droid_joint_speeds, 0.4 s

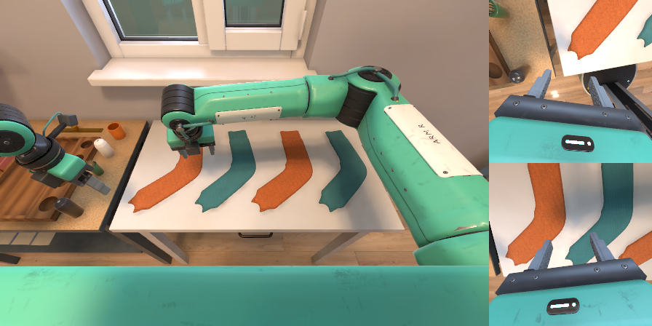R joints 88 2 -92 98 -108 88 -93, 505 138 925, 26 4 -97, 17 -99 1, 69. L joints -43 90 42 135 90 -84 25, 383 390 939, 6 -8 -99, -34 -94 6, 69. Torso joints 594. Base. Head 0 53. Camera 128 3 1376, 60 0 -80, 0 -100 0

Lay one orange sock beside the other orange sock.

[-0.06, -0.32, -0.20, -0.77, -0.36, -0.46, -0.55, 0.49, -0.20, 0.29, -0.20, -0.14, -0.08, 0.60, -0.41, 0.49, 0.000, 0.000, 0.000, 0.000, 0.00, 0.00]
